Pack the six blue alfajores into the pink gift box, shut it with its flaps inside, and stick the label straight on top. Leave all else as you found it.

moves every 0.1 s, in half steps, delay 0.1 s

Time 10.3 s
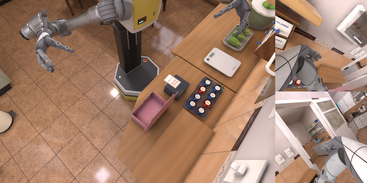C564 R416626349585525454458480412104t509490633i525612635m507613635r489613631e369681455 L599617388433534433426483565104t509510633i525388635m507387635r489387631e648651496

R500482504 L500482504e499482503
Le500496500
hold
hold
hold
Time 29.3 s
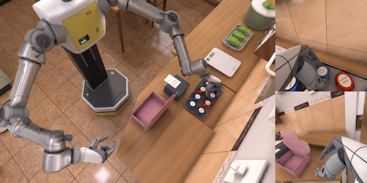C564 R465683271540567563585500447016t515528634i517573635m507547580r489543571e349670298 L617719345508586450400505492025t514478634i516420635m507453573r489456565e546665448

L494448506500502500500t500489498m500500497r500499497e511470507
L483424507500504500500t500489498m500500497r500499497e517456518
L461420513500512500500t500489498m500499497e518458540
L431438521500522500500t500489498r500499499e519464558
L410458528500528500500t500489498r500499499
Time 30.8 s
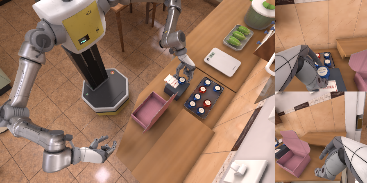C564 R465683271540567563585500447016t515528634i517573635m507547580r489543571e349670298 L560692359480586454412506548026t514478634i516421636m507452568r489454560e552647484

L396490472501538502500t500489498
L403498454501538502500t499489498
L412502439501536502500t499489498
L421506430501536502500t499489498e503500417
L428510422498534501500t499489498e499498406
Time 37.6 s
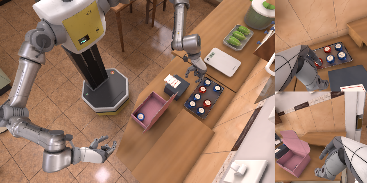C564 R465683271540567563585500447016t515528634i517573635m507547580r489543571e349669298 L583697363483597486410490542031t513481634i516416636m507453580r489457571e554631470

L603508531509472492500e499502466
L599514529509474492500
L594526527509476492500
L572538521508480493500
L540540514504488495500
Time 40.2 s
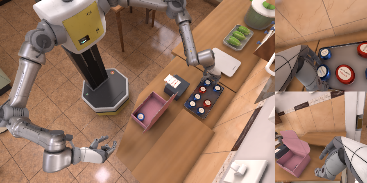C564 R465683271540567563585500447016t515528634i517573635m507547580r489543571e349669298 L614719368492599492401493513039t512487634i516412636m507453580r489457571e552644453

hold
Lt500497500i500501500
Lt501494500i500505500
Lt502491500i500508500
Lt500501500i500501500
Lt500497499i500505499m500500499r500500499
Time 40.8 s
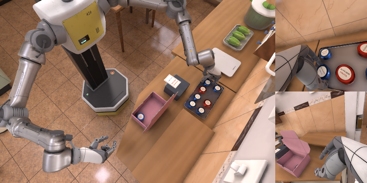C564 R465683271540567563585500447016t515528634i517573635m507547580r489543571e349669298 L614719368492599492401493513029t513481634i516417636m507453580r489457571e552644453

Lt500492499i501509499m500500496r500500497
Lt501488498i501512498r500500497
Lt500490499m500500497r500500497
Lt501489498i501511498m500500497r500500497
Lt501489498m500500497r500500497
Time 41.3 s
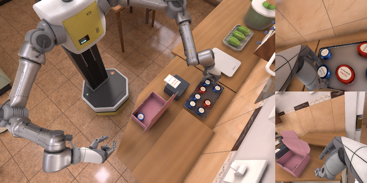C564 R465683271540567563585500447016t515528634i517573635m507547580r489543571e349669298 L614719368492599492401493513026t514479634i517421635m507453575r489457567e552644453

Lt501489498m500500497r500500497
Lt501489498m500500497r500499497
L499494503t500489499m500500497r500499497
L499480503t500489499m500500497
L497460502t500489498m500499497r500499498
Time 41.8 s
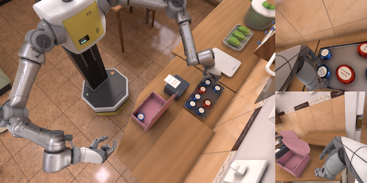C564 R465683271540567563585500447016t515528634i517573635m507547580r489543571e349669298 L614718368492599492401493513025t514478634i517421635m507453571r489456562e552644453

L485432502500506500500t501489498
L469416502500514500500t500489498r500499499
L443428498500526500500t500489498r500498499
L423454498499534503500t500489498e503466537
L413470497499538503500t500489498e502470536
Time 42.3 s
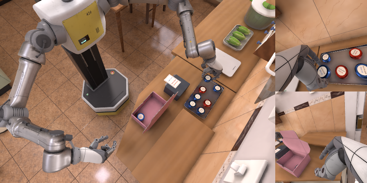C564 R464683271540567563585500447016t515528634i517573635m506547580r489543571e349669298 L604702367492599494404494529026t514478634i517421635m507452568r489453560e553633463

L412478495501540502500t500489498
L412482495501540502500t500489498
L412478495499540503500t500489498
L408480497499540503500t500489498
L408478497501540502500t500489498
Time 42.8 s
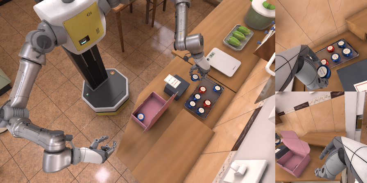C564 R465683271540567563585500447016t515528634i517573635m507547580r489543571e349670297 L583697366490599496418494557026t514478634i517421635m507452568r489453560e553629470

L410480496501540502500t500489498
L411480493501540502500t500489498
L413482490499540503500t500489498e500484496
L416484486499540503500t500489498e499480487
L418488482501540502500t500489498e500486479
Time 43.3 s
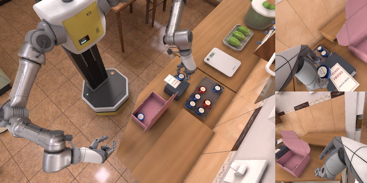C564 R465683271540567563585500447016t515528634i517573635m507547580r489543571e349669298 L559691363490599501446494584026t514478634i517421635m507452568r489453560e553624473

L421494478501540502500t500489498
L425494469501540502500t500489498
L426498464501540502500t500489498
L430500457499538503500t500489498
L432504454499538503500t500489498
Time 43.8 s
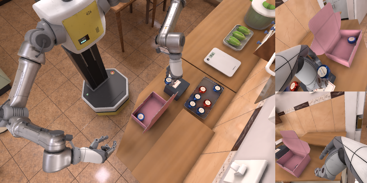C564 R465683271540567563585500447016t515528634i517573635m507547580r489543571e349669298 L539691354490599505479493597026t514478634i517421635m507452568r489453560e553623464

L435508447498538501500t500489498e493502431
L439510442498538501500t500489498
L442514439500538500500t500489498
L444514435500538500500t500489498
L444516435500538500500t500489498
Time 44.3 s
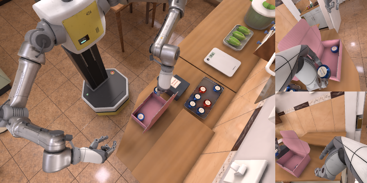C564 R464683271540567563585500447016t515528634i517573635m507547580r489543571e349669298 L525694340492599509510492599026t514478634i517421635m507452568r489453560e551624449

L448518442498536501500t500489498
L461524460498526501500t500489498
L479528480498514501500t500489498
L493518495t500489498
L498504501t500489498
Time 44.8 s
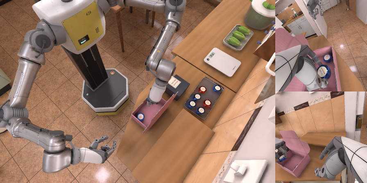C564 R464683270540567563585500447016t515528634i517573635m507547580r489543571e349669298 L515700329493599510533492594026t514478634i517421635m507452568r489453560e546630432

Lt500489498
L499498503499500498500t500489498
Lt500489498
Lt500489498
Lt500489498
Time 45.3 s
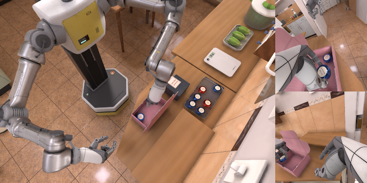C564 R464683271540567563585500447016t515528634i517573635m507547580r489543571e349669298 L515701328494599510533493594026t514478634i517421635m507452568r489453560e546631432

Lt500489498
L500496504t500489498
Lt500489498
Lt500489498
Lt500489498
Lt500489498
Lt500489498
L499500503t500489498
L500508504t500489498
L500520504t500489498e498508497
L501534506t500489498
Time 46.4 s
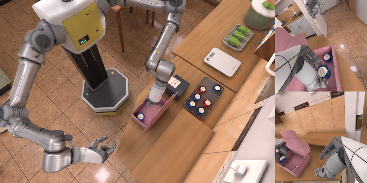C564 R464683271540567563585500447016t515528634i517573635m507547580r489543571e349669298 L515703329494599510533493594026t514478634i517421635m507452568r489453560e546632432

L500544504t500489498
L499550505t500489498
L499550503t500489498
L500548504t500489498
L499538503t500489498
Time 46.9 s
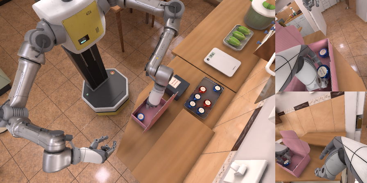C564 R465683271540567563585500447016t515528634i517573635m507547580r489543571e349669298 L516715329494599510533493594026t514478634i517421635m507452568r489453560e545639431

L498526504t500489498
L499512503t500489498
L500504504t500489498
Lt500489498
Lt500489498
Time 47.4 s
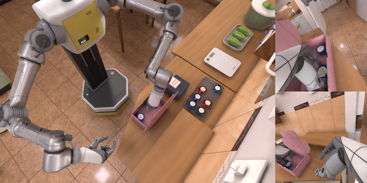C564 R464683271540567563585500447016t515528634i517573635m507547580r489543571e349669298 L516719329494599510533493594026t514478634i517421635m507452568r489453560e545642431

Lt500489498
Lt500495499i501505499
Lt500499500i500501500
Lt500501500i500499500
hold
Lt500501500i500499500
Lt500501500
L499490503t500502500i500499500
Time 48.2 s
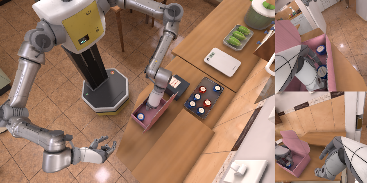C564 R464683271540567563585500447016t515528634i517573635m507547580r489543571e349669298 L516719329494599510533493594029t514480634i517418635m507452568r489453560e545642431

L499472503t500501500
L499446503t500501500m500500501e502466499
L499418503m500501506r500502505e503450501
L512408514500496500500e507444517
L532416532497486499500i500499500m500500507r500501506
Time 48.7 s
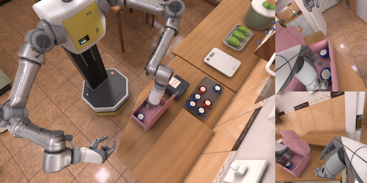C564 R465683271540567563585500447016t515528634i517573635m507547580r489543571e349669298 L516707329494599509533493594030t513481634i517418635m507452572r489454563e546632433

L557438551497476499500m500500506r500501506
L573462564498468497500m500500505r500501505
L584480567498464497500r500501504
L589490562498462497500r500501502e515488574
L594492555498462497500m500500501
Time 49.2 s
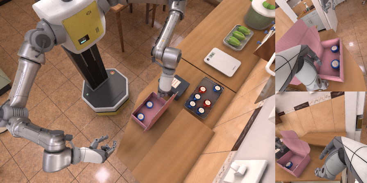C564 R465683271540567563585500447016t515528634i517573635m507547580r489543571e349669298 L531695341495600506511495599031t513482634i517417635m507453579r489456570e551626449

L597494548498462497500
L599498540498464497500
L602500534497464495500
L605504527497462495500
L606506520497462495500e501510506
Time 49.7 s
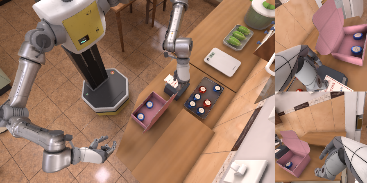C564 R464683271540567563585500447016t515528634i517573635m507547580r489543571e349669298 L557694352496600502477497597031t513482634i517417635m507453580r489457571e553626464

L607508517497464495500
L606508513497464495500
L606508513497464495500
L608506512497462495500
L607506515496462493500
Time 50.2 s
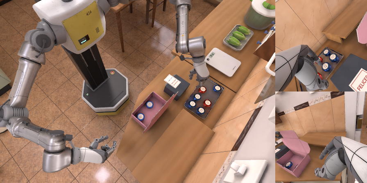C564 R465683271540567563585500447016t515528634i517573635m507547580r489543571e349669298 L585697356499600499447500584031t513482634i517417635m507453580r489457571e553629464

L606508513496464493500e498522464
L606508513499464494500e498520455
L605508511499464494500e494520441
L603516510496464493500
L597522509496466493500
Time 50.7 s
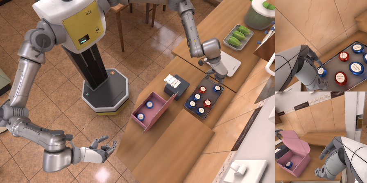C564 R465684271540567563585500447016t515528634i517573635m507547580r489543571e349669298 L613699359502600498422503562031t513482634i517417635m507453580r489457571e553634456

L572536509499474494500
L540538505500486496500
L515530503500494496500
L501514502
hold
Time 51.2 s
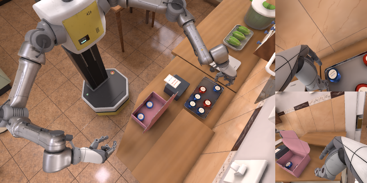C564 R465683271540567563585500447016t515528634i517573635m507547580r489543571e349669298 L630707361506600497412506546031t513482634i517417635m507453580r489457571e550642445

hold
hold
hold
hold
L497500502
hold
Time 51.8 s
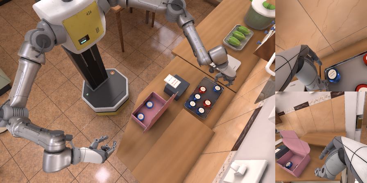C564 R465683271540567563585500447016t515528634i517573635m507547580r489543571e349669298 L630708360507600497412507546031t513482634i517417635m507453580r489457571e550643445

hold
hold
L495510496t499504500i499496500
L491524489498498501500t499505500i499495500
L489542485i500496500
L491548489500498500500
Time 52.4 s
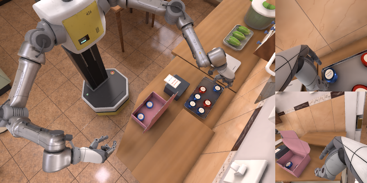C564 R465683271540567563585500447016t515528634i517573635m507547580r489543571e349669298 L629711358506600496411507546037t513485634i516413635m507453580r489457571e549645443

L493538495t500501500
L496522500
hold
L498500504
hold
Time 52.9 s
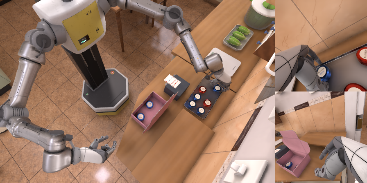C564 R465683271540567563585500447016t515528634i517573635m507547580r489543571e349669298 L628719357506600497411507545039t512487634i516412635m507453580r489457571e547650439

hold
Lt500498500i500504500
Lt501495500i500507500
Lt501492500i500505500
Lt502491500i500505500
Lt501494500i500504500
Lt500503500i499500500
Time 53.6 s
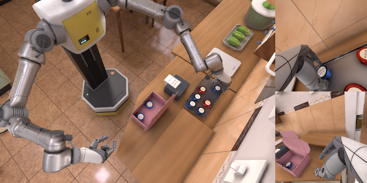C564 R465683271540567563585500447016t515528634i517573635m507547580r489543571e349669298 L628719357506600497411507545028t514480634i516418635m507453580r489457571e547651439

Lt499500499i500504499m500500499r500500499
Lt500494499i501508499m500500496r500500497
Lt501488498i502512498
Lt500489499i501511499m500500497r500500497
Lt501489498m500500497r500500497
Lt501489498i501511498m500500497r500500497
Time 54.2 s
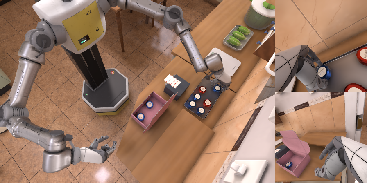C564 R465683271540567563585500447016t515528634i517573635m507547580r489543571e349669298 L628719357506600497411507545026t514479634i517421635m507453576r489457568e547651439

Lt501489498m500500497r500500497
Lt501490498i501511498m500500497r500499497
L498488504t501489498m500500497r500499497
L496472505t501489498m500500497r500499497
L489446504t501489498m500500497e509462508
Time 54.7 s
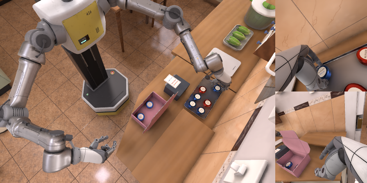C564 R465683271540567563585500447016t515528634i517573635m507547580r489543571e349669298 L628718357506600497411507545026t514479634i517422635m507453571r489456563e547650439

L478422506500504500500t501489498m500499498r500499498
L454420508501506502500t501489498m500499498
L421442511499512503500t501489498r499498499
L399464512499514503500t501489499
L391476514501516502500
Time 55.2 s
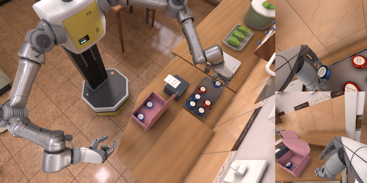C564 R464683271540566563585500447016t515528634i517573635m507547580r489543571e349669298 L619702357507600496413508549026t514479634i516422635m507451568r489454560e552638451

L389478511501516502500e507478549
Re508500498 L389480511499518503500e503476542
L387480512500518504500
L387480512502516503500
L389478511502516503500
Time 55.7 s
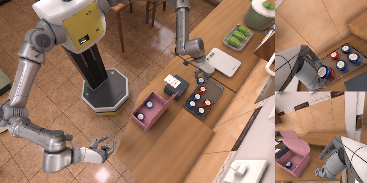C564 R465683271540567563585500447016t515528634i517573635m507547580r489543571e349669298 L590697360507600495421508561026t514479634i516422635m507452568r488453560e554632466

L389480511502516503500
L388482509501518502500e500488512
L388484502501518502500e500488500
L390486489501518502500e499490478
L392492472502520503500
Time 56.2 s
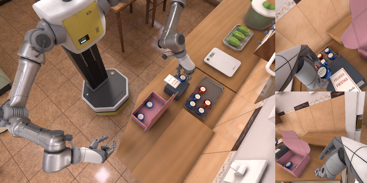C564 R465683271540567563585500447016t515528634i517573635m507547580r489543571e349669298 L562692362506600494431508572026t514479634i516422635m507452568r488453560e553628471

L400498454502520503500
L412506435501520502500
L426512423500518500500e491516411
L439516413498518501500e485516405
Re506500499 L450518409498516501500
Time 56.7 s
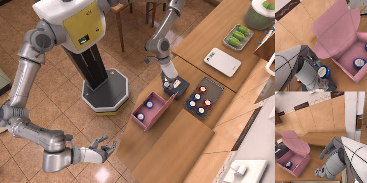C564 R465683271540567563585500447016t515528634i517573635m507547580r489543571e349669297 L538692348504600495444507583026t514479634i516422635m507452568r488453560e552630455

L455520408498516501500
L466530428500512500500
L481526455497508499500
L491524484e492520477
L497512499
